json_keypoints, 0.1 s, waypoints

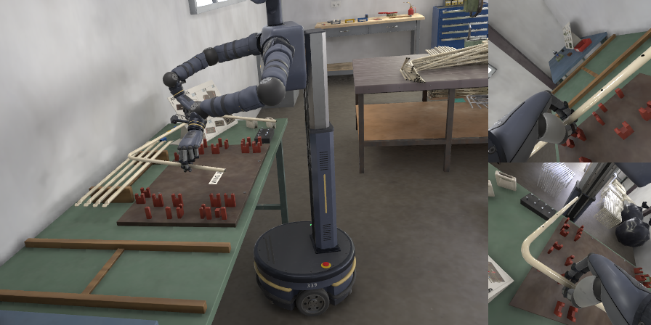R 496 -104 979, 19 -8 -98, -91 35 -21, 2, tips 15 38 124, 23 55 125, 6 54 125, -10 43 56, -22 42 51. L 454 517 982, 4 20 -98, -35 -91 -20, 0, tips 15 -41 123, 24 -53 125, 6 -53 124, -10 -43 56, -22 -42 51. Base. Camera 238 1965 1562, 1 -93 -37, -99 3 -11
{"right": {"points": [473.0, -93.9, 1096.3, 505.9, -107.5, 981.2, 486.1, -99.9, 976.7], "thumb": [14.9, 38.0, 123.6], "index": [23.4, 55.0, 125.1], "middle": [6.0, 54.4, 124.6], "ring": [-9.9, 43.2, 55.7], "little": [-21.7, 41.5, 51.0]}, "left": {"points": [448.7, 493.6, 1099.1, 450.3, 507.9, 979.5, 457.4, 526.2, 983.5], "thumb": [15.3, -41.0, 123.2], "index": [23.9, -52.6, 124.8], "middle": [5.8, -52.8, 124.1], "ring": [-10.2, -42.6, 55.5], "little": [-22.0, -42.1, 50.8]}, "base": [0.0, 0.0, 0.000]}

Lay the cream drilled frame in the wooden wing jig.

{"right": {"points": [471.5, -92.8, 1097.4, 503.5, -106.6, 982.2, 485.3, -99.4, 978.0], "thumb": [15.3, 49.8, 119.7], "index": [21.9, 47.0, 122.9], "middle": [6.2, 50.7, 122.9], "ring": [-10.1, 43.5, 55.4], "little": [-21.0, 40.8, 51.9]}, "left": {"points": [447.0, 492.8, 1100.3, 448.7, 507.3, 980.8, 455.9, 525.5, 984.8], "thumb": [15.4, -47.9, 120.5], "index": [22.2, -44.3, 122.2], "middle": [5.6, -51.3, 122.9], "ring": [-10.4, -42.9, 55.2], "little": [-21.3, -41.3, 51.4]}, "base": [9.7, 0.1, 0.027]}
